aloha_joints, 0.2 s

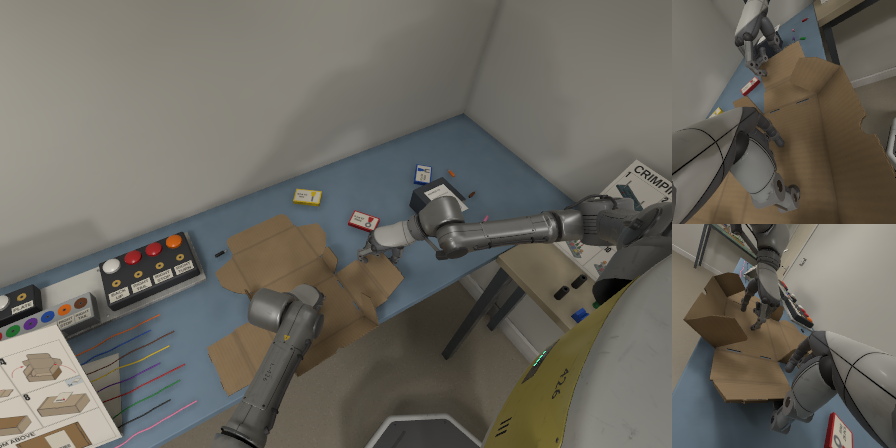R joints 5 52 -40 119 36 -36 6, 502 -226 57, 15 14 -98, 70 69 21, 25, tips 15 23 122, 16 81 124, 7 47 80, -11 43 71. L joints 39 29 -65 98 53 -53 -13, 532 -1 18, 0 6 -100, -18 98 6, 42, tips 12 -10 131, 17 -89 132, 6 -47 80, -11 -44 71. Torso joints 893. Base. Camera 224 261 927, 40 -46 -79, -74 -67 2
[0.676, 0.514, -1.142, 1.719, 0.933, -0.933, -0.220, 0.40, 0.012, -0.010, 0.131, 0.017, -0.089, 0.132, 0.006, -0.047, 0.080, -0.011, -0.044, 0.071, 0.088, 0.905, -0.696, 2.072, 0.630, -0.630, 0.112, 0.24, 0.015, 0.023, 0.122, 0.016, 0.081, 0.124, 0.007, 0.047, 0.080, -0.011, 0.043, 0.071, 0.893, 0.000, 0.000, 0.000]

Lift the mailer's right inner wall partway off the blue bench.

[0.680, 0.497, -1.165, 1.682, 0.920, -0.956, -0.214, 0.44, 0.012, -0.010, 0.131, 0.018, -0.097, 0.134, 0.006, -0.047, 0.080, -0.011, -0.044, 0.072, 0.123, 0.880, -0.691, 2.112, 0.606, -0.707, 0.158, 0.22, 0.015, 0.024, 0.122, 0.016, 0.081, 0.124, 0.007, 0.047, 0.081, -0.011, 0.044, 0.071, 0.892, 0.000, 0.000, 0.000]
